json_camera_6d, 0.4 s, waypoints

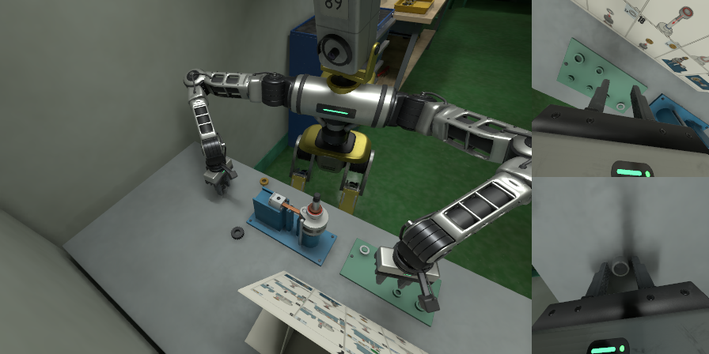R -166 43 975, 6 66 74, -48 67 -56, 40. L 301 252 602, 6 66 75, -97 -13 19, 39. Base. Camera 764, -5 -66 -75
{"right": {"position": [-0.166, 0.043, 0.975], "rotation": [0.876, 0.326, -0.356, -0.479, 0.672, -0.564], "gripper": 0.040}, "left": {"position": [0.301, 0.252, 0.602], "rotation": [-0.229, 0.739, -0.634, -0.972, -0.134, 0.194], "gripper": 0.039}, "base": [0.000, 0.000, 0.000]}

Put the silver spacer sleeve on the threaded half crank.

{"right": {"position": [-0.166, 0.039, 0.971], "rotation": [0.876, 0.325, -0.356, -0.479, 0.672, -0.565], "gripper": 0.000}, "left": {"position": [0.301, 0.252, 0.602], "rotation": [-0.229, 0.739, -0.634, -0.972, -0.134, 0.194], "gripper": 0.039}, "base": [0.000, 0.000, 0.000]}
